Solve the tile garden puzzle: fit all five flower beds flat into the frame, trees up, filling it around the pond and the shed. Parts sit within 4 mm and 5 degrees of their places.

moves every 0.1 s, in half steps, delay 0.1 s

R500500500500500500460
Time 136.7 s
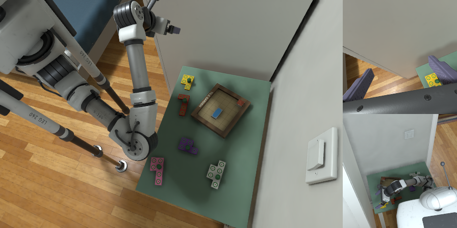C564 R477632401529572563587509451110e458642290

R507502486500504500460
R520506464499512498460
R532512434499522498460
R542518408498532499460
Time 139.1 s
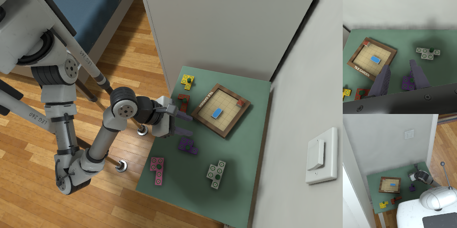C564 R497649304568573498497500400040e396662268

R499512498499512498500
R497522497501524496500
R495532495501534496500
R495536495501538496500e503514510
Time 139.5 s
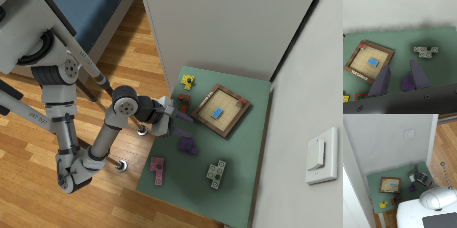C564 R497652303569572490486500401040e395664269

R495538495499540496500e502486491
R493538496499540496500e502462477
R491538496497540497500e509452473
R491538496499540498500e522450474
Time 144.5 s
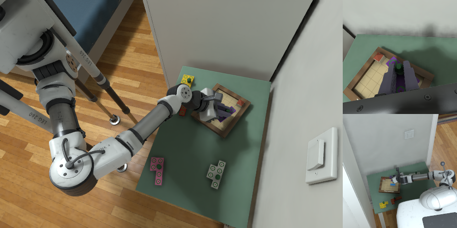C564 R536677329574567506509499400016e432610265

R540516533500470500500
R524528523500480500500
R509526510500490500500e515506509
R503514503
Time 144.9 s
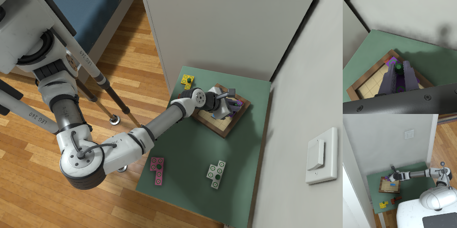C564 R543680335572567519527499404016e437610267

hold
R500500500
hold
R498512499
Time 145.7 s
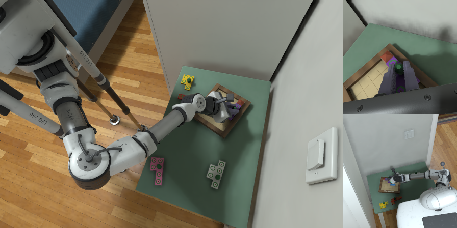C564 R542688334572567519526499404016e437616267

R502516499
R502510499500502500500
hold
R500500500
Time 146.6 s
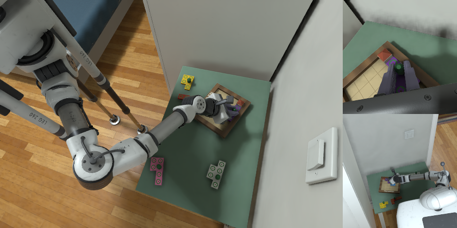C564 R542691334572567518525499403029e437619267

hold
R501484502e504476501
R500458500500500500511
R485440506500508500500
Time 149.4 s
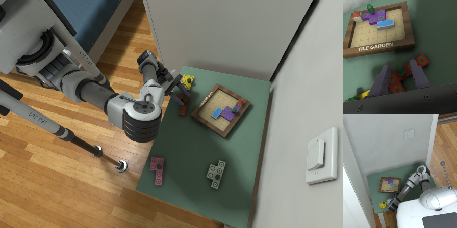C564 R492692351560567457441500419040e467613296

hold
R498500501500500500460
hold
hold
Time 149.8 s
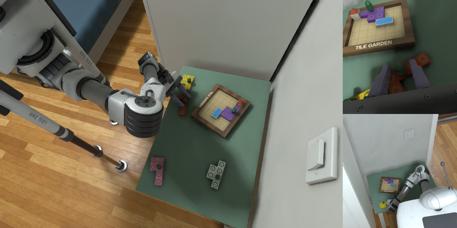C564 R493694351560567456441500419040e468612298

hold
hold
hold
hold
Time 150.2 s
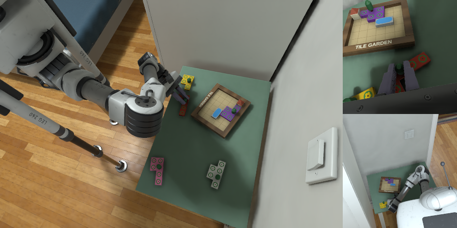C564 R492694351560567456441500419016e468612298

R502484499
R502460499
R511434501500494500500
R524416504500484500500
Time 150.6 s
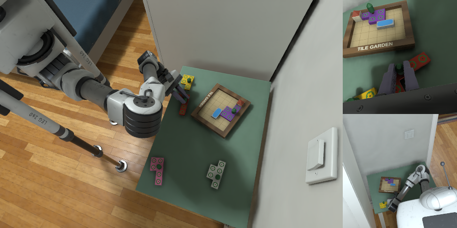C564 R493690351560567456441500419016e468610297

R540426504500472500500
R549456506500464500500
R555484506499460498500e463452468
R558496508499458498500e464462472
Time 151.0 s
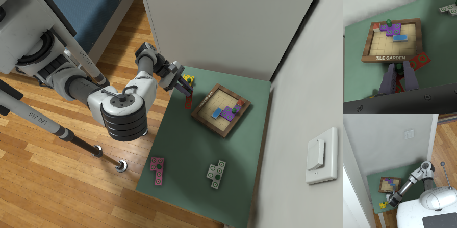C564 R501676353567568469459499409016e459595289

R556498508500458500500
R554500509502458499500
R556500508502460499500e463498462
R556500508502460499500e463514460
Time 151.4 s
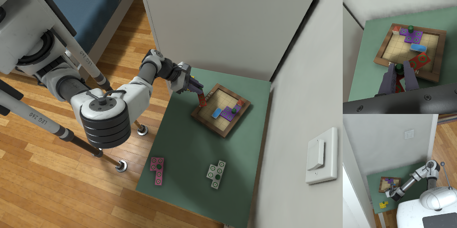C564 R511676354573568487484499401016e454590285

R554500509500460500500e469512467
R552500509500458500500e469520467
R552498509500458500500e474518472
R552500509502458499500e480522478
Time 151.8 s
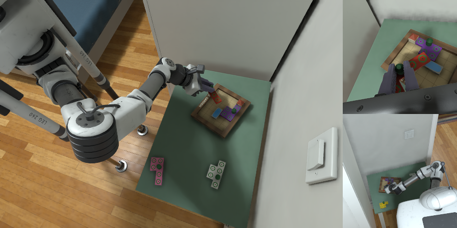C564 R522676356573568508512499401016e447593278

R551504507502460499500e492510492
R550508508500460500500e499506498
R541516506500468500500e507508502
R524526504500478500500e512518505
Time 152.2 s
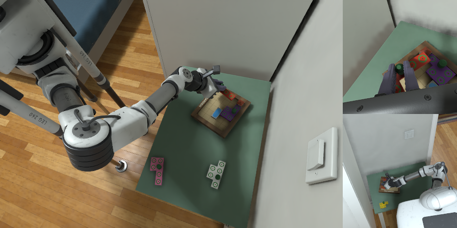C564 R534677357567568531543499410016e446596276

R511526501e509518502
R502514501
hold
R500500500500500500500
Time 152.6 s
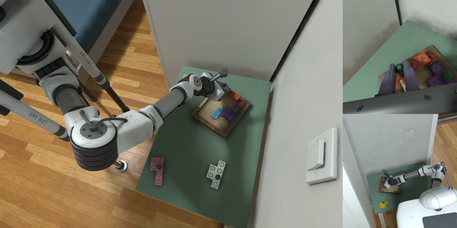C564 R536681358564568535549499413016e447598276

hold
hold
R498506501
R496518501500498500500
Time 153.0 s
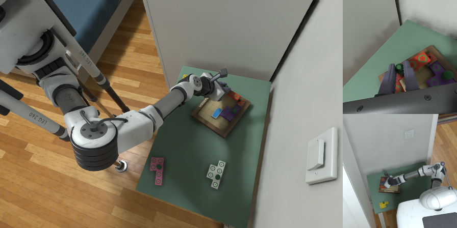C564 R536681358564568535549499413016e447598276

R496528499
R498530499
R500526500
R500522500501500502500
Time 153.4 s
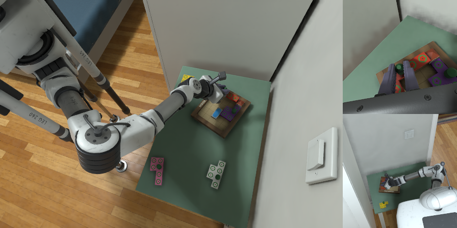C564 R535685357564568536550499413016e447603275

R501518502
R501516502
R501512502
hold
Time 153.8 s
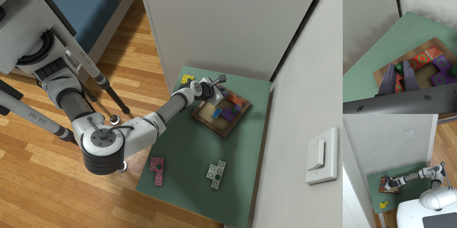C564 R535689358563568536550500413016e448607275

hold
R500500500500500500513
hold
hold
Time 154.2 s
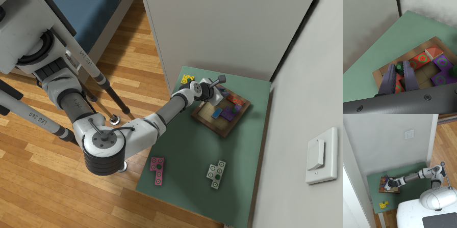C564 R536690358564568536550499413016e447608275

hold
hold
hold
hold
R500488500e501480504
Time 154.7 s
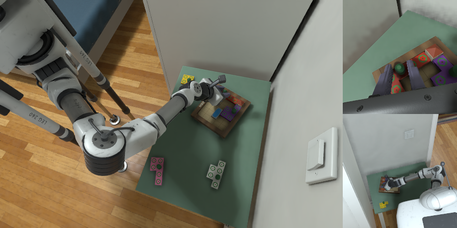C564 R536690358564568536550499413029e447608275

R500466500500500500511e500460506
R487444507500506500500e492456502
R468434519500516500500e486470493
R444448531500526500500e489502490
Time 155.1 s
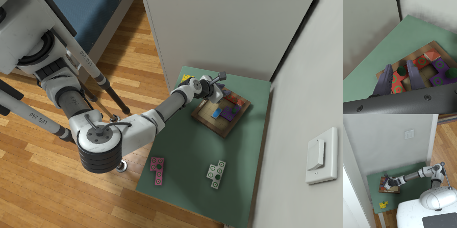C564 R535684358564568535548499413029e447602276

R429472539500534500500e506534498
R420492541500538500500e523550510
R418496544501538498500e540550527
R418498544499538498500
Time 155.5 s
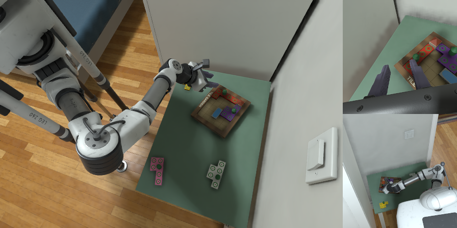C564 R519677367571568518525499403040e450608277

R418500542499538498500
R418510542500538500500e571558575
R419522539500538500500e575554592
R436534533498530501500e570528594
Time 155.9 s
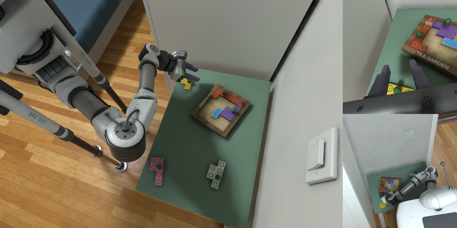C564 R504678374574567502502500400040e459616286

R462540520498518501500e550500572
R485532506e526486543
R496516501
R498506501
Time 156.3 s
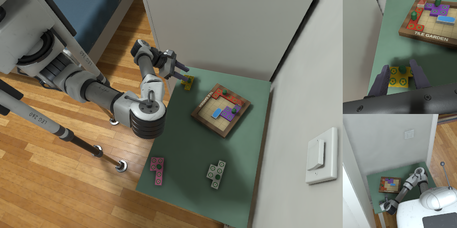C564 R496684379574567491488500401040e470619300

hold
hold
R508514498
R518536497
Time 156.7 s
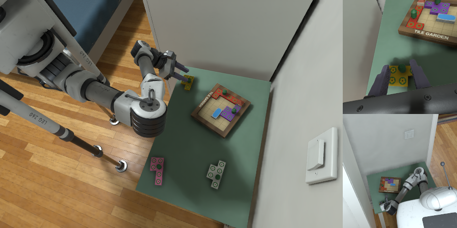C564 R495685379574567491488499401040e470619300

R520546497
R512544499
R506528498
hold
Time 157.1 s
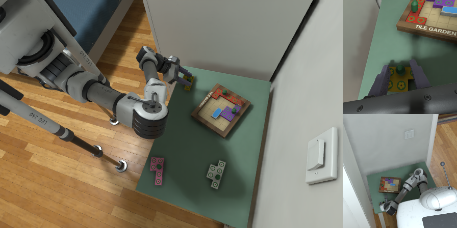C564 R499694379574567490488499401040e470622301

hold
R498500501500500500460
hold
R500500500
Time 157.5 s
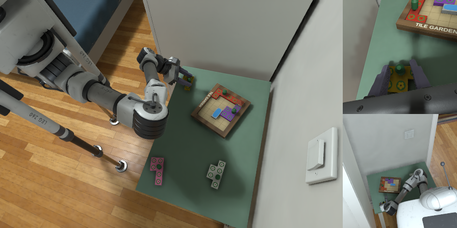C564 R499694379574567491488499401040e470623301

hold
hold
hold
hold
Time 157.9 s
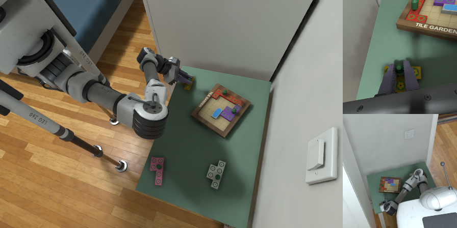C564 R499694378574567491488499401016e470623301

R500486500
R500462500e499474498
R505432497500496500500e492452484
R513408493500490500500
R525414483500480500500
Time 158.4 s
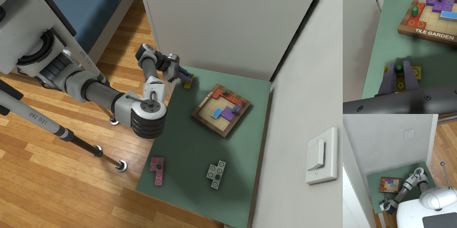C564 R499685378574567492490499401016e468615297

R537438474500470500500
R544468470499462498500e428436422
R545486468501460498500e423448427
R545498468500460500500
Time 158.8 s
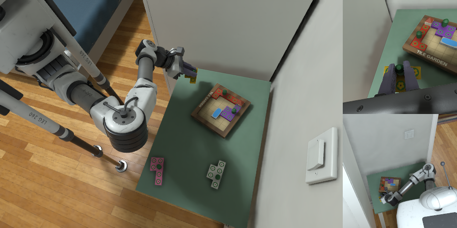C564 R506674373574567508511499401016e455602282

R545500468501460502500
R544502470500458500500
R541500469502458499500e446476468
R541500469500460500500e456478474
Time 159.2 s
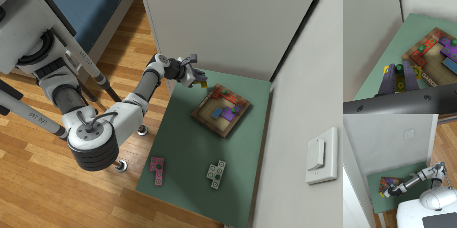C564 R515673367569568525535499406016e445597275

R541500469501460502500e474460494
R540502469500460500500e496426524
R540502469502460499500
R540500469502460499500
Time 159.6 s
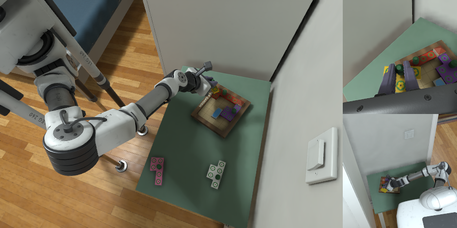C564 R523673360559568544560499420016e439588274

R543494468502460499500e539422579
R541496469500460500500e537464556
R535508466498460501500e538500536
R528520472500468500500e534520520
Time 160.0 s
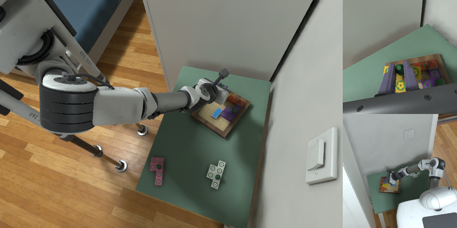C564 R532672353545567559580499440016e446573288

R518530483500480500500e529530509
R507526494e516526500
R501514498500498500500
hold
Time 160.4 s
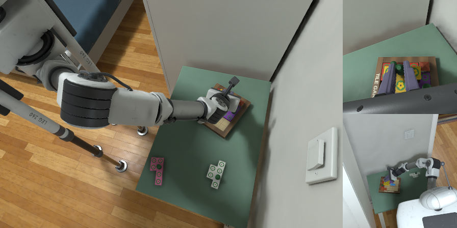C564 R536677349535568565589499454016e452578290

hold
R501502502
R501516502
R501534502502500499500
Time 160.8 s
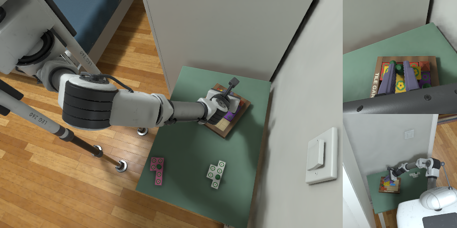C564 R536678349535568565589499454016e452578290

R498544501
R500544500
R500534500
R500524500
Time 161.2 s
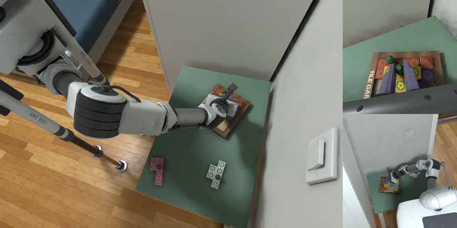C564 R536686349535567566589499454016e454584288

R499516498
R499514498
R500508500
hold
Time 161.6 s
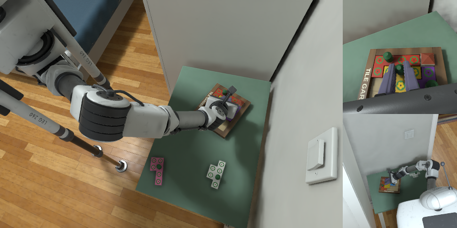C564 R536689349535567566589499454016e455588288

hold
R500502500500500500513
hold
hold
R502502499
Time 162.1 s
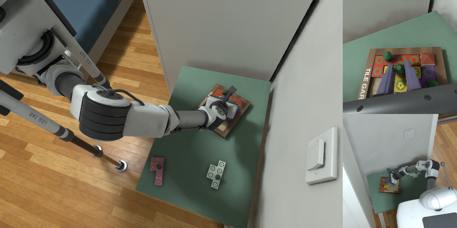C564 R536689349535567565589499454029e455588288

R502500499
hold
R500486500
R500462500
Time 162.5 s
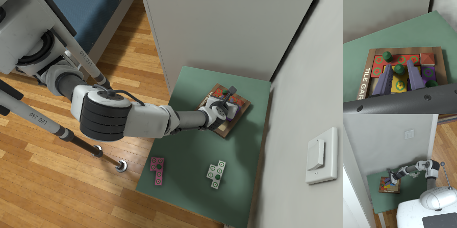C564 R536689349535567565589499454029e455587288

R484446486500506500511
R454452458502516499500e433456457
R429468432501526498500e403472430
R417484420503530497500e388490419
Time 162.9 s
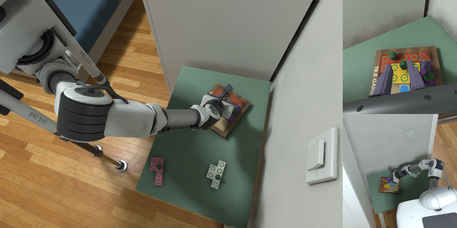C564 R530680344540567563585499447034e449580285

R413494421504530499500e383502425
R413500421504530499500e377512431
R413500419501530498500e371516440
R413500419502530499500
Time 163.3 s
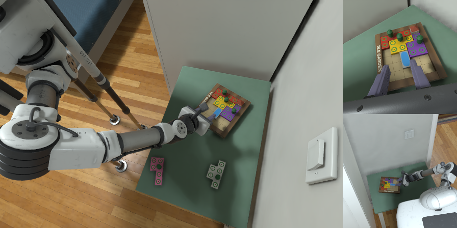C564 R512680327554565554571499430040e425579270

R413500419502530499500
R413500419503530497500
R412500417501530498500
R412500417501530498500
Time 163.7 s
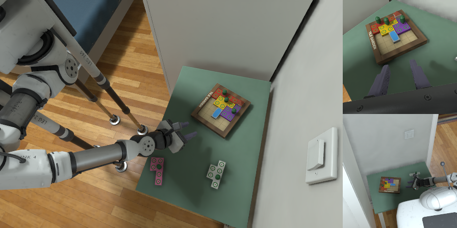C564 R494680310565563542555499416040e396583261

R412500417501530498500
R412502415501530498500
R412504415501530498500
R412508417501530498500
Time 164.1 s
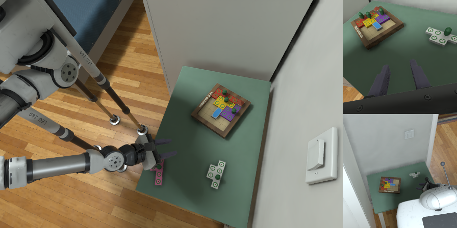C564 R473680291574562525533499406040e361586266

R426514428501526498500
R448524449502518499500
R470526473500510500500
R489516488
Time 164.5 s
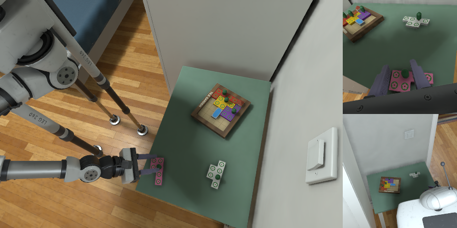C564 R462684280578561516520500402040e349588271

R497504497
hold
hold
R511522501
R519542503
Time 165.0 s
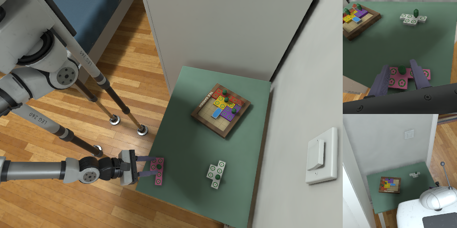C564 R461685279578561515519499402040e347592271

R517548504
R508536500
R502518501
R500508500
